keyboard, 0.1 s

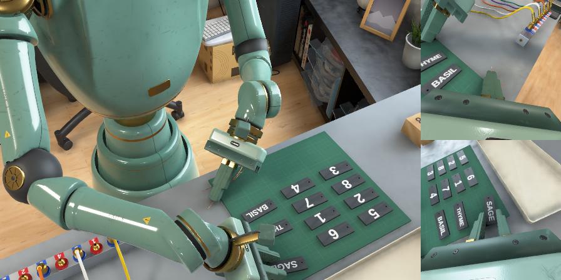R 112 726 367, 68 71 17, 24 0 -97, 24. L 10 729 521, -42 58 -70, -86 0 51, 0. Camera 744, 0 74 68, 100 0 0

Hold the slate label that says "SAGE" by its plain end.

R> a1 r5 w2 i2 e1 x24 L> r4
